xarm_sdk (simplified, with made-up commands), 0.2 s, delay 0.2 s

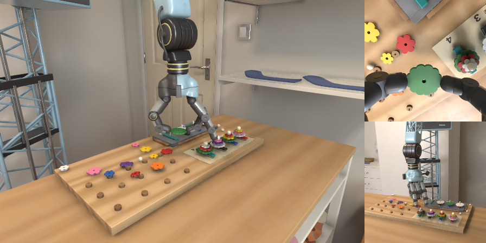R 679 -108 106, 1 0 -100, 94 33 1, 43, tips 0 -35 158, 30 100 173, 0 30 160, -30 101 173. Camera 895 -757 373, -28 90 -32, 95 30 -1
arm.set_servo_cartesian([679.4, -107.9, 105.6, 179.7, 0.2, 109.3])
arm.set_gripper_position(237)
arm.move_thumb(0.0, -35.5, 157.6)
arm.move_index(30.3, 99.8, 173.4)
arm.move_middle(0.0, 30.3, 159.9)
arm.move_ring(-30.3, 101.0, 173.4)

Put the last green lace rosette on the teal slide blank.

arm.set_servo_cartesian([630.5, -27.8, 105.8, 179.9, -0.1, 97.0])
arm.set_gripper_position(154)
arm.move_thumb(0.0, -33.3, 157.5)
arm.move_index(30.3, 99.9, 173.3)
arm.move_middle(0.0, 25.6, 158.3)
arm.move_ring(-30.3, 100.4, 173.7)
